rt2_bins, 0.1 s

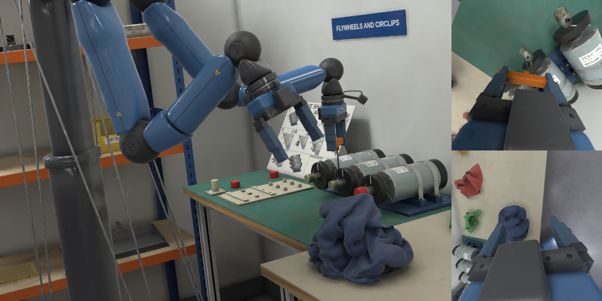R 506 -306 330, 43 -9 -90, -65 -72 -24, 94. L 575 335 203, 0 -1 -100, 34 94 -1, 75. Camera 595 -1547 562, -19 97 -18, 98 17 -11

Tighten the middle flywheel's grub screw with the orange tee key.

0 128 128 128 128 128 128 0 128 128 128 128 128 128 78
